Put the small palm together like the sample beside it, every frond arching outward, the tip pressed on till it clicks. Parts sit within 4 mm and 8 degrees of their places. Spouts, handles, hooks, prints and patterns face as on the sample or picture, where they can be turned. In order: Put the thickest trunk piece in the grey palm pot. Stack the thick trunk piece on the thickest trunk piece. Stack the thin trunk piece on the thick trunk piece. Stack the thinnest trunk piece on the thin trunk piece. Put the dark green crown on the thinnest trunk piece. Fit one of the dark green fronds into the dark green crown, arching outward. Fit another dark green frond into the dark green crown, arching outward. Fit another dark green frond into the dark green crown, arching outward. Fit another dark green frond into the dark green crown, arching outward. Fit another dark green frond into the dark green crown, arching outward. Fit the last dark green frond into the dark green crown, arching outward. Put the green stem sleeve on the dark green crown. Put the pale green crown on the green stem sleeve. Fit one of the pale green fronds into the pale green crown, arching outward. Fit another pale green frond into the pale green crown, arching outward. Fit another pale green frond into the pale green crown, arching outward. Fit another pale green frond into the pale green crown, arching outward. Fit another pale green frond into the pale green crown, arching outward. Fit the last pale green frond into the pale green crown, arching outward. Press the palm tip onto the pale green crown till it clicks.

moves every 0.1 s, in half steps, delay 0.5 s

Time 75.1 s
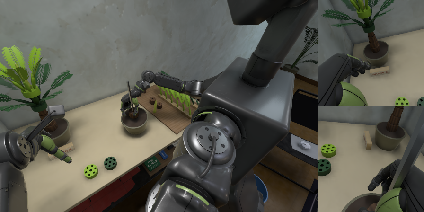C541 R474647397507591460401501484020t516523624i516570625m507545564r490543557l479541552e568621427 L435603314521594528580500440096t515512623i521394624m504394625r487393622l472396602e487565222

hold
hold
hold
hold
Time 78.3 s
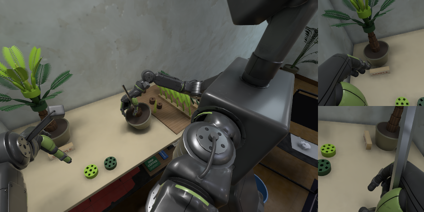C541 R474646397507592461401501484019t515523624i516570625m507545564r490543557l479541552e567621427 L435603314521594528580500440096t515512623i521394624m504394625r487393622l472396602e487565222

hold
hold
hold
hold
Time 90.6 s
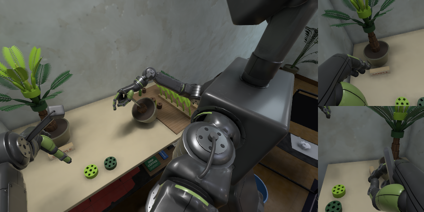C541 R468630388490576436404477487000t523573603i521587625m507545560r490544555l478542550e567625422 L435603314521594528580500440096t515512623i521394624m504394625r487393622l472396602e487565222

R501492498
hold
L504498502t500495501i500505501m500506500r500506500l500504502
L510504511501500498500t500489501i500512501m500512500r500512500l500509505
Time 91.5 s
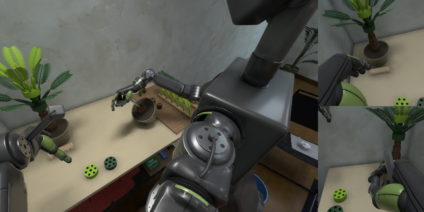C541 R467629387489574434404475488000t523574601i521587625m507545560r490544555l478542550e566625421 L435604314521594528580500440096t515509624i521397625m504397625r488396622l472398603e487565222

L538540562534484467500t500499500i500502500m500504500r500506500l500508501
L536542562535482469500t501487498i500506499m500503499r500505500l500508500
L535540561534482471500t500498500i500505500m500505500r500504500l500504500
L532538557532484472500t500497500i500505500m500505500r500504500l500504500
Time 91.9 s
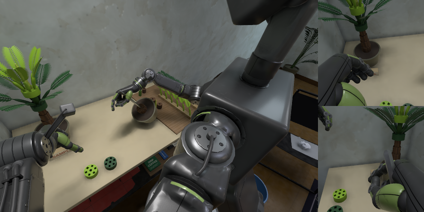C541 R467629387489574434404475488000t523574601i521587625m507545560r490544555l478542550e566625421 L442609324529588538583497444065t515494624i521414626m504413625r488412622l472408608e485565224

L523528543524488480500t499500501l500503500
L515514526516492489500t501483497i500508498m500503499
L513508516511496494500t500499500i500501500m500501500l500501500
L511506514509496495500t500501500i500499500l500501500
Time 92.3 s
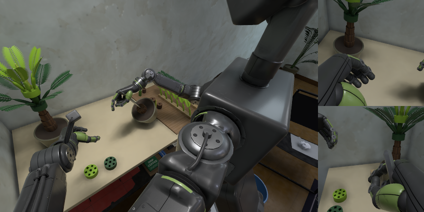C541 R467629387489574434404475488000t523574601i521587625m507545560r490544555l478542550e566625421 L450618339542566562588488453047t516483624i521422625m504420625r488421622l473419609e480565227

L511506516509496495500
L511508516509494493500
L511510516509494493500
L513510516509494493500t500501500
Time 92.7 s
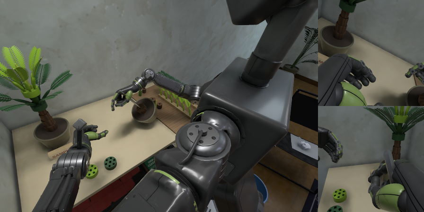C541 R467629387489574434404475488000t523574601i521587625m507545560r490544555l478542550e566625421 L454623347545550574589484457039t515479624i521427625m504425625r488425622l473423609e474567233

L512510518509494493500
L514514523513494490500e507556509
L516516529517494490500e515572511
L518518529518492488500e524582510
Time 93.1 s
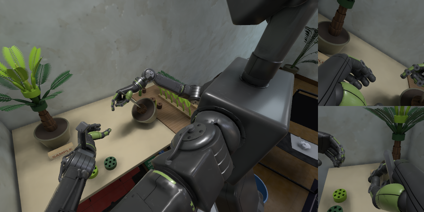C541 R467629387489574434404475488000t523574601i521587625m507545560r490544555l478542550e566625421 L456624351545542578589482458039t515480624i521426625m504426625r488425622l473423609e472571234

L520518530518492488500
L527524544526490485500
L535532561537486481500
L538540569540482478500
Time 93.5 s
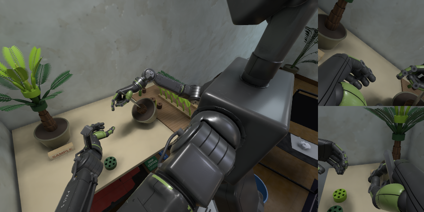C541 R467629387489574434404475488000t523574601i521587625m507545560r490544555l478542550e566625421 L459627356544531584590480460040t515481624i521426625m504426625r488425622l473423609e474582235

L541538572541482481500
L544536576543482482500
L544536576543482482500
L541530572537486485500
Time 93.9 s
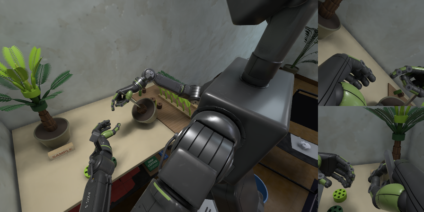C541 R467629386489574434404475488000t523574601i521587625m507545560r490544555l478542550e566625421 L463632365540510591590477463040t515481624i521426625m504426625r488425622l473423609e481603239

L537524566528490490500
L530516552519492495500
L522508534511496496500
L511502516
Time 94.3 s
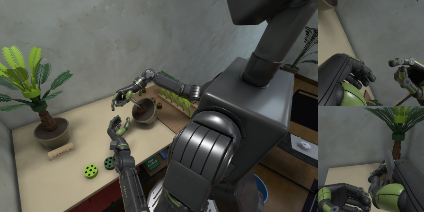C541 R467629387489574434404475488000t523574601i521587625m507545560r490544555l478542550e566625421 L471639381526476593591475468040t515481624i521426625m504426625r488425622l473423609e509634258

L503500503
hold
L501498498
hold
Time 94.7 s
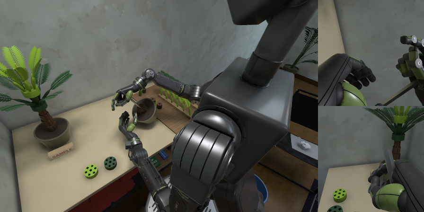C541 R467629387489574434404475488000t523574601i521587625m507545560r490544555l478542550e566625421 L478644394518457588592475469040t515481624i521426625m504426625r488425622l473423609e529643281

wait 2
L500498496
hold
L500498496
hold
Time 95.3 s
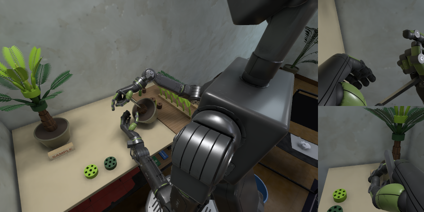C541 R467629387489574434404475488000t523574601i521587625m507545560r490544555l478542550e566625421 L478644395517456588592474469040t515481624i521426625m504426625r488425622l473423609e530643284

hold
L507494509
L512488523501500498500
L513484530502500496500
L512482532503500497500
L511484531
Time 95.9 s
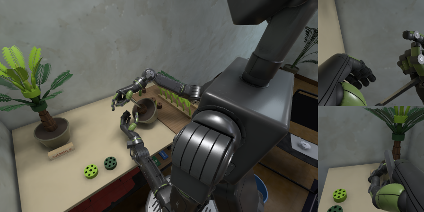C541 R467629387489574434404475488000t523574601i521587625m507545560r490544555l478542550e566625421 L478644395517456588592474469040t515481624i521426625m504426625r488425622l473423609e530643283

L509482530501502498500
L506482527
L505486519
L504492511
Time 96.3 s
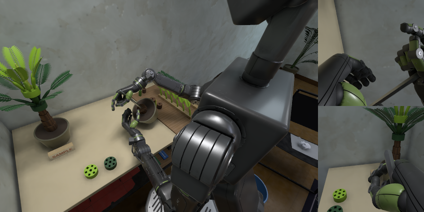C541 R467629387489574434404475488000t523574601i521587625m507545560r490544555l478542550e566625421 L480642399517455588591473469040t515481624i521426625m504426625r488425622l473423609e531644287

hold
hold
hold
Lt500495500i500504500m500505500r500505500l500504500
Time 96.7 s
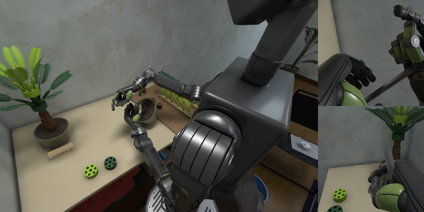C541 R467629387489574434404475488000t523574601i521587625m507545560r490544555l478542550e566625421 L482639405517454587591472468040t515481624i521426625m504426625r488425622l473423609e531644292

hold
Li500504500m500505500r500505500l500504500
Lt500496500i500504500m500505500r500505500l500505500
Lt500497500i500504500m500505500r500505500
Lt500497500i500504500m500505500r500505500l500505500
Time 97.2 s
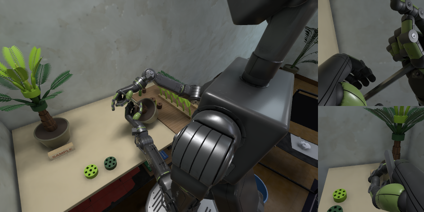C541 R467629387489574434404475488000t523574601i521587625m507545560r490544555l478542550e566625421 L482638408517454587591472468040t515481624i521426625m504426625r488425622l473424609e532644294

Lt500496500i500504500m500505500r500505500l500505500
Li500504500m500505500r500505500l500505500
Lt500496500i500504500m500505500r500505500l500505500
Lt500496500i500504500m500505500r500505500l500505500
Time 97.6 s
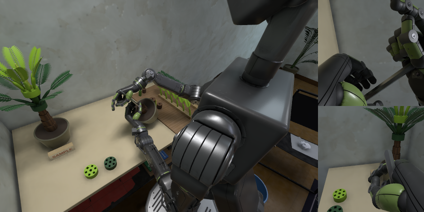C541 R467629387489574434404475488000t523574601i521587625m507545560r490544555l478542550e566625421 L482638408517454587591472468029t515475624i521431625m504432625r488432622l473429609e532644294

Lt500496500i500504500m500505500r500505500l500505500
Lt500496500i500504500m500505500r500505500l500505500
Lt500496500i500504500m500501500r500505500l500506500
Lt500496500i500505500m500500499r500506500l500506500
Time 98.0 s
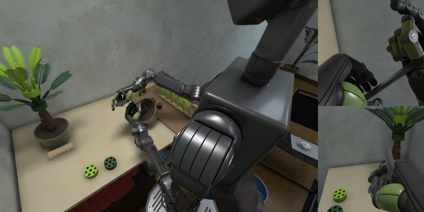C541 R467629387489574434404475488000t523574601i521587625m507545560r490544555l478542550e566625421 L482638408517454587591472468019t515471624i521436625m504439625r488438622l472435609e532644294

Lt500498500i500505500r500500499
Lt500501500i500505500r500500499
Lt502481493i499509496m500506498r501505498
Lt505463481i499518491m500511495r501505498
